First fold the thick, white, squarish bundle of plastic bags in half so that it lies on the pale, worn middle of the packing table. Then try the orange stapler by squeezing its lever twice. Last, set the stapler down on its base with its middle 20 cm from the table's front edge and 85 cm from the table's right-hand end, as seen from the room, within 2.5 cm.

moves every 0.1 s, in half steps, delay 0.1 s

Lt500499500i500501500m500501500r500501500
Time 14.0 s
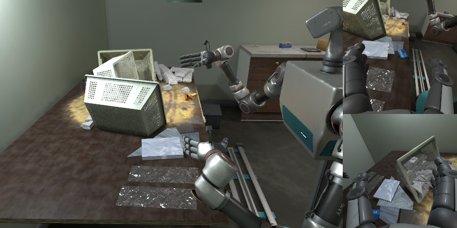C524 R525577591412515454455509589126t500425645i523574647m500574647r477574647e617640608 L532620462496520598600494506126t500576645i523426647m500426647r477426647e595659380

R499508501503504497500 L499502499499498496500t500494500i500506500m500506500r500506500
R494520503507508493500 L496508493496494487500t500488500i500512500m500512500r500512500
R486536506511514486500 L493514487493488479500t500488500i500512500m500512500r500512500
R480552508517522480500 L487520482487484470500t500490500i500511500m500511500r500511500
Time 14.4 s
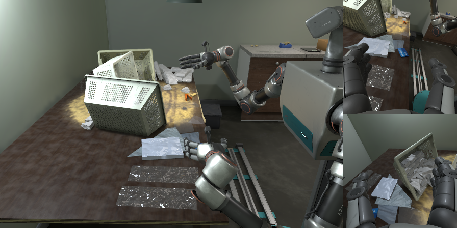C524 R524581592411520459459508591126t500425645i523574647m500574647r477574647e618640609 L531621461494523597599487509115t500568645i523435647m500435647r477435647e595659379

R477568511523530475500 L484526476483478460500t500493500i500511500m500511500r500511500
R475580511527534468500e520470528 L482530470483474452500t500495500i500511500m500511500r500511500
R479582516528536466500e508460531 L480530466485470450500t500495500i500511500m500511500r500511500
R484578518530538465500e500450537 L479530465483466452500t500493500i500511500m500511500r500511500
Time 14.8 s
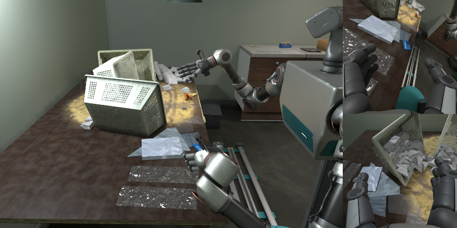C524 R518597595412545485482498598126t500425645i523574647m500574647r477574647e623635614 L527627455487538592586459529093t500559646i523448647m500448647r477448647e594655372

R494572520531538463500e487440538 L480530463483464452500t500492499i500511500m500511500r500511500
R503564520531538463500 L482528459485462453500t500491499i500505500m500505500r500505500
R514556517530536465500 L482526456486460455500t500490500i500505500m500505500r500505500e494482477
R528548511528536463500e458430525 L483524455487458456500t500490500e494484480
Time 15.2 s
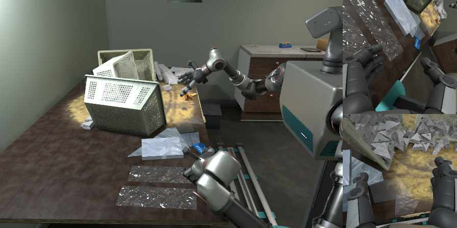C524 R518613600428566522508476597126t500425645i523574647m500574647r477574647e621623621 L523634447479555581555438556075t500551645i523458647m500458647r477458647e593651365

R541538504527536462500e448424521 L483522452487456459500t500494500i500500499m500500499r500500499e494484480
R554530500527536462500e442436510 L485520450487454462500t500492499i500505499m500505499r500505499
R548520494523528469500e449440506 L487516456490458467500t500499500i500502500m500502500r500502500
R530512493516518479500e463426511 L490512467494468477500t500499499i500501500m500501500r500501500
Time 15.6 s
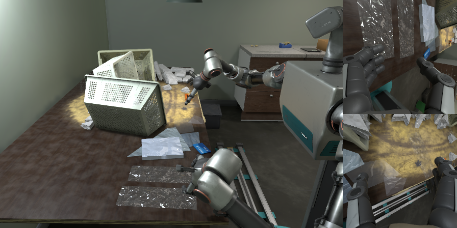C524 R528621601458574553523453585126t500425645i523574647m500574647r477574647e611608626 L519640436473569567512434574063t500543645i523462646m500462646r477462646e592648361

R521508496509512486500e476422510 L493508476496476484500t500487499i500506500m500506500r500506500
R520508497506510486500e480424508 L494506477494478486500t500497500i500499500m500499500r500499500
R521510496506510486500e480428506 L494506475494476486500i500499500m500499500r500499500
R518508496506510489500e477436497 L490510462494464480500
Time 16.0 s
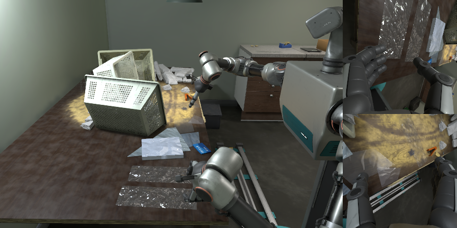C524 R534623601472573562526444578126t500425645i523574647m500574647r477574647e605591628 L517642430470576558488437576055t500537645i523464646m500464646r477464646e591646359

R517506497506508489500e479442496 L487510448493452473500
R513504501504506493500e487464496 L490510442493446473500
Re496486499 L490508439492444477500
L490504439492442480500
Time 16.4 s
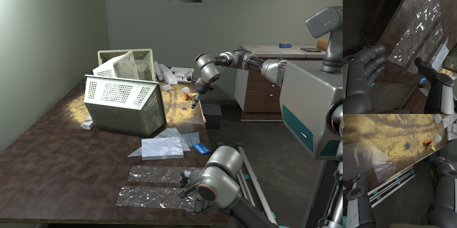C524 R537624601480572566527439574126t500425645i523574647m500574647r477574647e601579628 L514644418466584542450446568059t500539645i523463646m500463646r477463646e591643356

L490500439493440482500e496468467
L492500438494440486500e500452452
L494498435494440489500e501452453
L494494435496440490500e500452458
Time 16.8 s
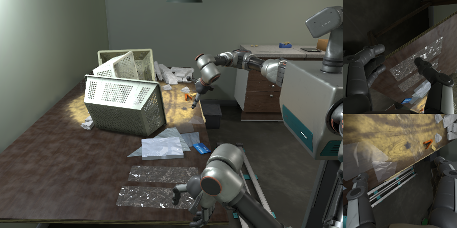C524 R537624601480572566527439575126t500425645i523574647m500574647r477574647e601579628 L512645403462590521419457539059t500539645i523462646m500462646r477463646e590637349

L494492438496440493500e499452462
R500500500 L496492445496446496500e499458467
L499492453497456497500e499464476
L497494466497468497500e496468482
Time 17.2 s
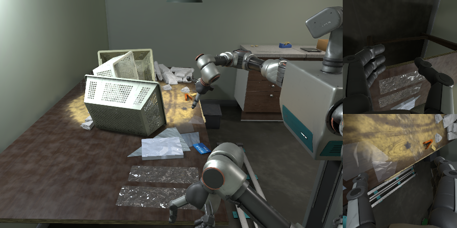C524 R537624601480572566527439575126t500425645i523574647m500574647r477574647e601579628 L511643390462592502408462502059t500539645i523462646m500462646r477463646e590627341

L499496479499480499500e497478489
L500498489500490500500
hold
hold
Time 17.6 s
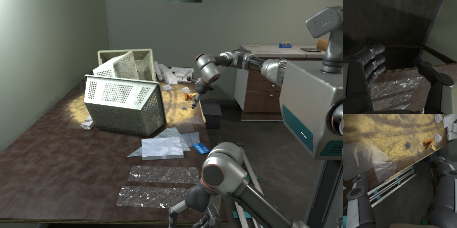C524 R537624601480572566527439575126t500425645i523574647m500574647r477574647e601579628 L511642385462593496408462490059t500539645i523462646m500462646r477463646e590622338

hold
B500498500
B500493500
B500486500
B500478500
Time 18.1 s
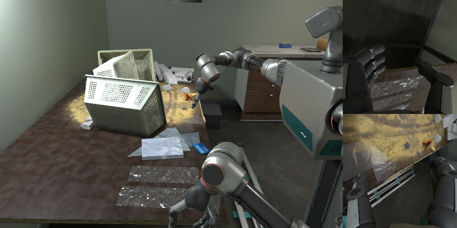C524 R537624602480572566527439575126t500425645i523574647m500574647r477574647e601579629 L511642387462593497408462490059t500539645i523462646m500462646r477463646e590622339

B500470500
B500464500
B500458500
B500452500
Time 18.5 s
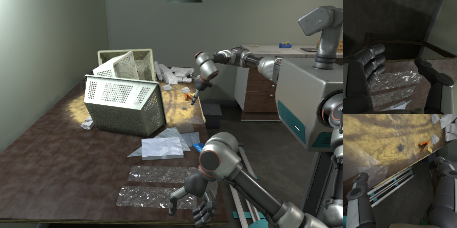C524 R537624617480572566527439575126t500425645i523574647m500574647r477574647e601579641 L511642401462593496408462490059t500539645i523462646m500462646r477463646e591622352

B500446500
B500442499
B500438499
B500435500
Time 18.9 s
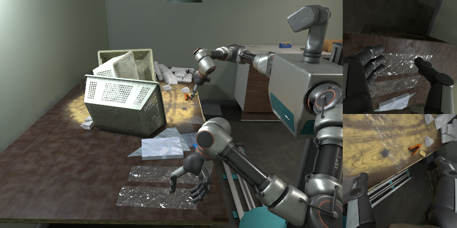C524 R538624642480572566527439575126t500425645i523574647m500574647r477574647e602579665 L511642426462593496408462490059t500539645i523462646m500462646r477463646e591622375

B501433500
B501432500
B500431500
B500430500
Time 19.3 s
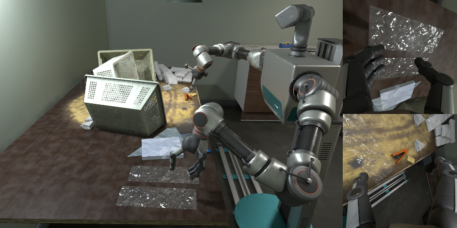C524 R538624672480572566527439575126t500425645i523574647m500574647r477574647e602579695 L511642456463593496408462490059t500539645i523462646m500462646r477463646e591622405

B500431499
B500433499
B500436500
B501439500
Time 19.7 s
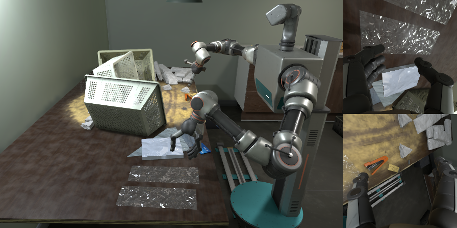C524 R539624703480572566527439575126t500425645i523574647m500574647r477574647e603579726 L512642487462593496408462490059t500539645i523462646m500462646r477463646e591622436

B501443500
B500448500
B500454500
B500459500
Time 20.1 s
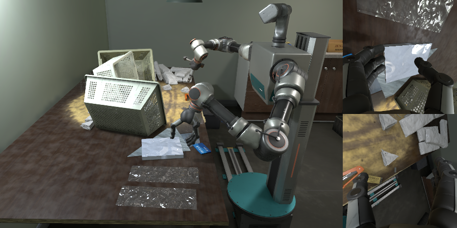C524 R539624728480572566527439575126t500425645i523574647m500574647r477574647e603579751 L512642512462593496408462490059t500539645i523462646m500462646r477463646e592622462

B500465500
B500472500
B500480500
L500502497500500500500 B500487500
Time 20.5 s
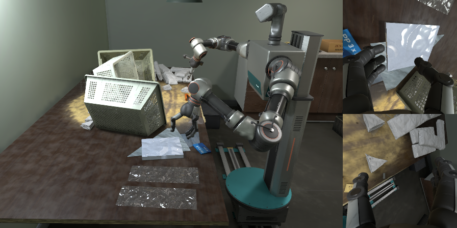C524 R540624742480572566527439575126t500425645i523574647m500574647r477574647e604579767 L512642527462593496408462490059t500539645i523462646m500462646r477463646e592622478

hold
hold
hold
hold
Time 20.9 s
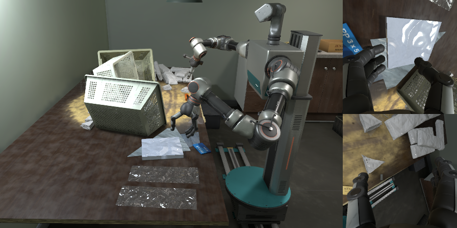C524 R540624744480572566527439575126t500425645i523574647m500574647r477574647e604579771 L512642529462593496408462490059t500539645i523462646m500462646r477463646e592622481

hold
Lt500495500i500493500m500493500r500493500
Lt500482500i500483500m500483500r500483500
Li500484500m500484500r500484500
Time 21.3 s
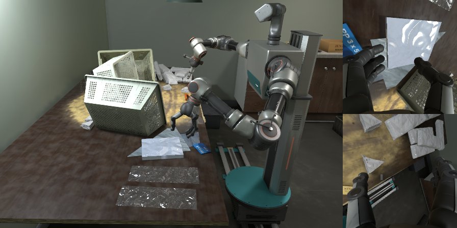C524 R540624744480572566527439575126t500425645i523574647m500574647r477574647e604579771 L513642529462593496408462490060t500537645i523459646m500459646r477459646e592622481

Li500487500m500487500r500487500
Li500493500m500493500r500493500
hold
hold
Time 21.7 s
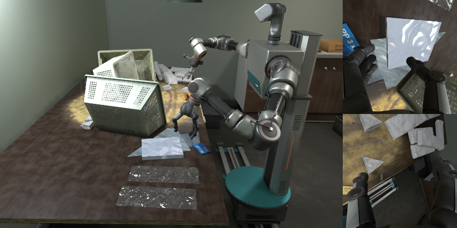C524 R540624744480572566527439575126t500425645i523574647m500574647r477574647e604579771 L513642529462593496408462490061t500522645i523443647m500443647r477443647e592622481

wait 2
L493512501500500494500
L484524501501500487500
L476540501503500480500e470494516
L472552503503500475500e463492520
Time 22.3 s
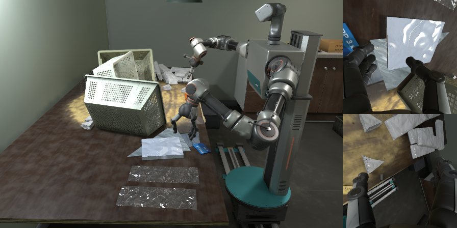C524 R540624744480572566527439575126t500425645i523574647m500574647r477574647e604579771 L511645529467594497406467490061t500521645i523443647m500443647r477443647e590623483

L473550501503500477500
L480544500501498482500
L487536501501498487500
L492532500501500493500
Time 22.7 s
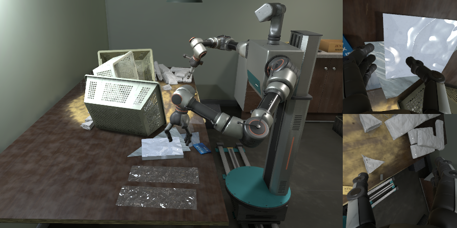C524 R540624744480572566527439575126t500425645i523574647m500574647r477574647e604579771 L506656529484599498402484489061t500521645i523443647m500443647r477443647e583623488

L497530500
L500526500
L500516500
L500514500
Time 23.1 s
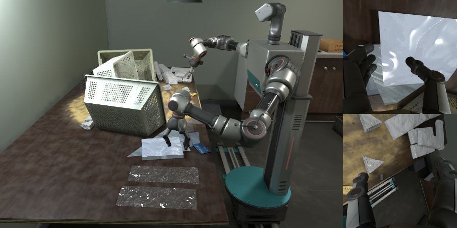C524 R540624744480572566527439575126t500425645i523574647m500574647r477574647e604579771 L505661529487599499402487489060t500521644i523443647m500443647r477443647e582625490

hold
hold
Li500509500m500509500r500509500
Li500520501m500520501r500520501
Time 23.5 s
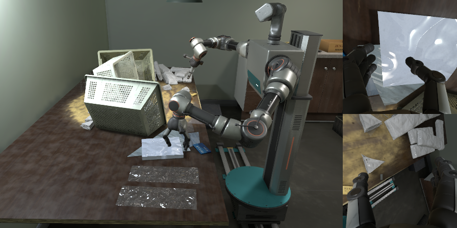C524 R540624744480572566527439575126t500425645i523574647m500574647r477574647e604579771 L505662529486599499402486489060t500521644i523443647m500443647r477443647e583625490

Li500516502m500516502r500516502
Li500519499m500519499r500519499
Li500519498m500519498r500519498
Li500519497m500519497r500519497
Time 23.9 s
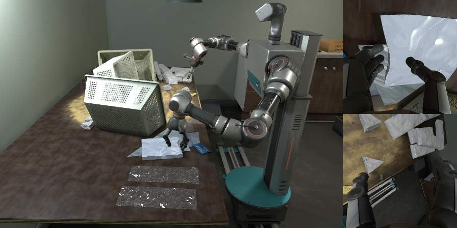C524 R540624744480572566527439575126t500425645i523574647m500574647r477574647e604579771 L505662529486599499402486489040t500521644i523462647m500463647r477462647e583625489

Li500517497m500517497r500517497
Li500516497m500515497r500516497
Li500514497m500514497r500514497
Li500513497m500513497r500513497
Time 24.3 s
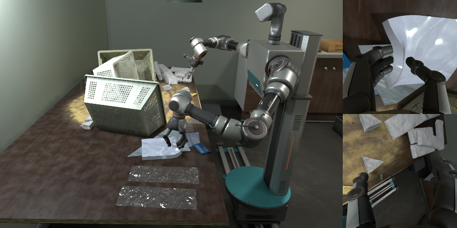C524 R540624744480572566527439575126t500425645i523574647m500574647r477574647e604579771 L505662529486599499402486489021t500521644i523482644m500483644r477481644e583625489

Li500513497m500513497r500513497
Li500513497m500513497r500513497
Li500513497m500514496r500513497
Li500511496m500513495r500511496
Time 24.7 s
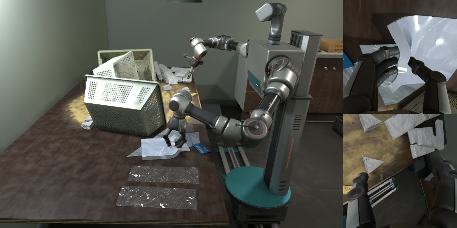C524 R540624744480572566527439575126t500425645i523574647m500574647r477574647e604579771 L505662530486599499402486489017t500524645i523493643m500490644r477492642e583625489

Lt500499500i500503499m500507497r500504499
L499514499499500501500t500491497i500494503m500498501r500494503
L499516499497500508500t500478492i500500501m500504499r500500501
L501516499499500516500t500468485i500507497m500510496r500507497
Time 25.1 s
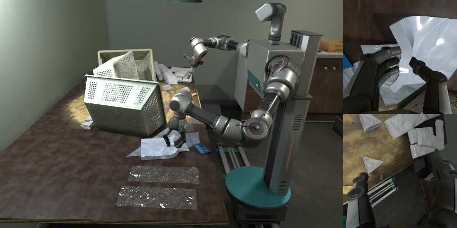C524 R540624744480572566527439575126t500425645i523574647m500574647r477574647e604579771 L505662530483599498402483489017t500525644i523493644m500490644r477492644e583625489

L503516500499500518500t500467485i500511495m500513495r500512495
L503516500499500518500t500469485
L503516500497500520500
L501518499499500518500
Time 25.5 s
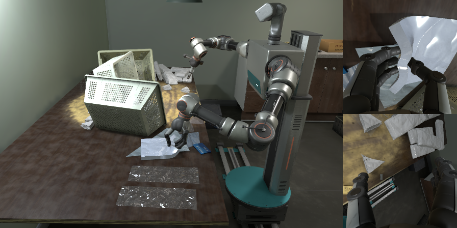C524 R540624744480572566527439575126t500425645i523574647m500574647r477574647e604579771 L505663530468595497406468489015t500522644i523494643m500489644r477494643e589626486

L500518497499500516500
L500516497497500511500
L499516499499500507500
L499516499500500506500
